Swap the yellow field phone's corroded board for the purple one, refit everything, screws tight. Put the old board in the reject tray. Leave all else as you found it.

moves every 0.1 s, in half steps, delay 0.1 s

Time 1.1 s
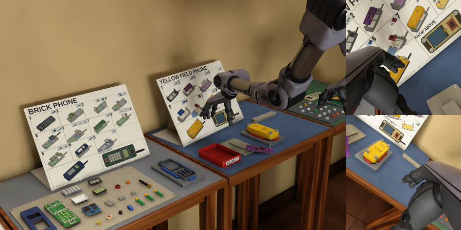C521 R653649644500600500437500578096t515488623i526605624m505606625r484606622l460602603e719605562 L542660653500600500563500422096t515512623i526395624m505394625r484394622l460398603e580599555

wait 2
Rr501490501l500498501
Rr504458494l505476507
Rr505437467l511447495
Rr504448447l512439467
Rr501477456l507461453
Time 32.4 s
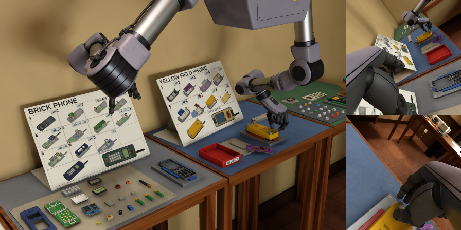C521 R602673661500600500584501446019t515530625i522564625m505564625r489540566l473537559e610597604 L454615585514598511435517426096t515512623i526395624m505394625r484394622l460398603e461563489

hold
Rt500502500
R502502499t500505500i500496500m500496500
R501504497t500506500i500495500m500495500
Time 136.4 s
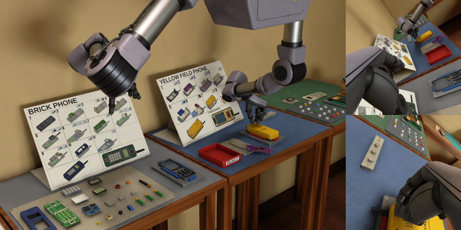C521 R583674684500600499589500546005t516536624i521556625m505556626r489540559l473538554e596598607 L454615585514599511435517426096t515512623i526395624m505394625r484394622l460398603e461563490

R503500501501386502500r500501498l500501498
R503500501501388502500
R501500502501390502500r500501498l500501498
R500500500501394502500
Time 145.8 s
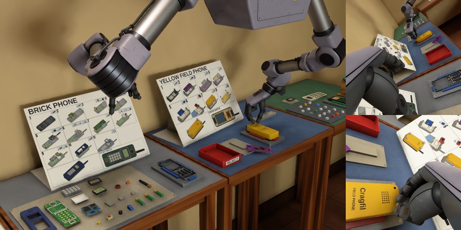C521 R584674683501600501401501485006t516535624i521556625m505555625r488543556l472540551e636586626 L454615585514599511435517426096t515512623i526395624m505394625r484394622l460398603e461563489

R498500501498390501500t498511496m500494497
R498500501497386499500
R498498501497388499500
R498498501497390499500
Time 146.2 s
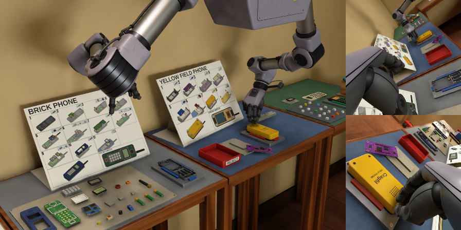C521 R584674683500600501453501412006t515535624i521556625m505556625r488543556l472540551e612591639 L454615585513599511435517426096t515512623i526395624m505394625r484394622l460398603e461563490

R498500501497388499500
R497500499499400498500
R497498499499442498500
hold
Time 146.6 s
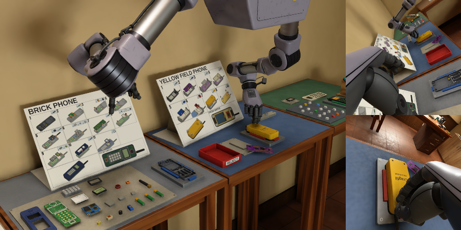C521 R584674683499600500526500403006t515535624i521556625m505555625r488543556l472540551e597593639 L454615585513599511435517426096t515512623i526395624m505394625r484394622l460398603e461563490

R497500499499498498500
hold
hold
R500500500500506500500t499507498i500498499m500496498
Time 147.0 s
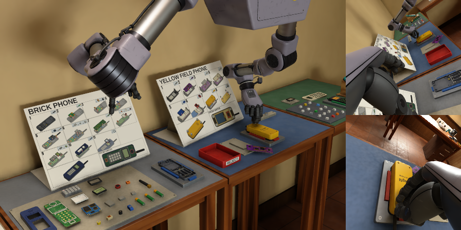C521 R584674683500600500528500404006t515535624i521556625m505556625r488543556l472540551e596593639 L454615585514598511435517426096t515512623i526395624m505394625r484394622l460398603e461563490

R500500500500516500500t500502500i500499500m500499500
R500500500500554500500t500499500i500501500m500501500
R500500500500594500500
R503498501500612500500t500500499i500501500m500501500
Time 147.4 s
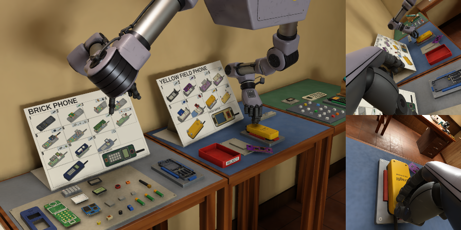C521 R584674683500600500510500401008t515534625i521557625m505556625r488543556l472540551e600592640 L454615585513599511435517426096t515512623i526395624m505394625r484394622l460398603e461563490

R503498501501614502500t500499500m500501500
R500498500501614502500t500496500i500504500m500503500
R500498500501616502500t500496500i500505499m500504499
R500498500501614502500
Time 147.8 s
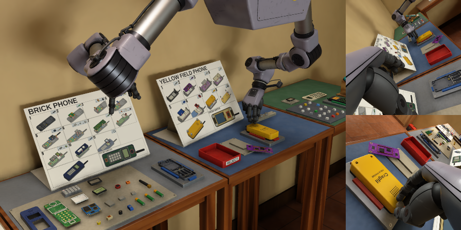C521 R584674683501600500432501427012t515532624i522559625m505559625r488543556l472540551e621589637 L454615585514598511435517426096t515512623i526395624m505394625r484394622l460398603e461563489

R500498500501614502500t500499500i500503500m500503500r500499503l500499502
R500500500501614502500r500498506l500499504
R499500498503612501500r500497507l500499505
R499500498503604501500r500499506l500499505
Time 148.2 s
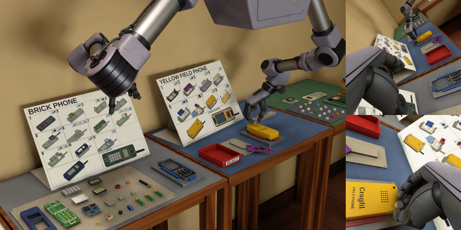C521 R584674683501600498401502514019t514530624i522564625m505563625r488541560l473539554e640586618 L454615585514598511435517426096t515512623i526395624m505394625r484394622l460398603e461563490

R497500499503598501500r500500504l500499504
R498500501504592500500r500500503l500499503
R498498501504586500500l500499502
R499500498504588498500
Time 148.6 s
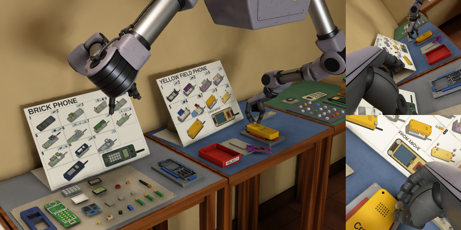C521 R584674683500600498428501570019t514530624i522564625m505563625r489540565l473538558e635588605 L454615585514599511435517426096t515512623i526395624m505394625r484394622l460398603e461563490

R498500501503588497500
R496500502504590498500
R496500502502594499500
R498500501501604497500
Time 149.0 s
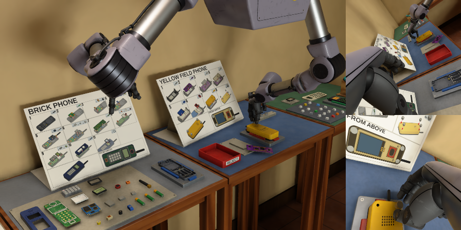C521 R583674683499600499496501600019t515530624i522564625m505563625r489540566l473537559e619593594 L454615585513599511435517426096t515512623i526395624m505394625r484394622l460398603e461563490

R499498503501610497500
R500498504501614497500
R502500504501616497500
R499498503500614496500
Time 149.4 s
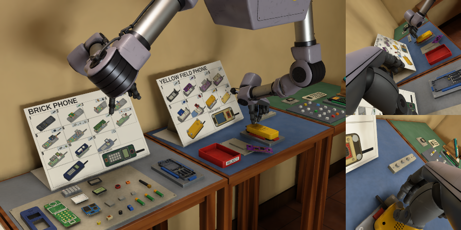C521 R583674683498600499563501578019t515530624i522564625m505563625r489540566l473537559e606596598 L454615585513599511435517426096t515512623i526395624m505394625r484394622l460398603e461563489

R500498500498616496500
R501498502497618499500
R503498501497612499500
R503498501497612497500
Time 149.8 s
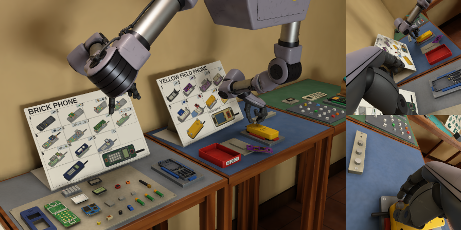C521 R583674684498600501600502491019t515530624i522564625m505563625r489540566l473537559e591597619 L454615585513599511435517426096t515512623i526395624m505394625r484394622l460398603e461563489

R501496502497596497500
R501496502497554497500
R500498500497516499500
R499500498
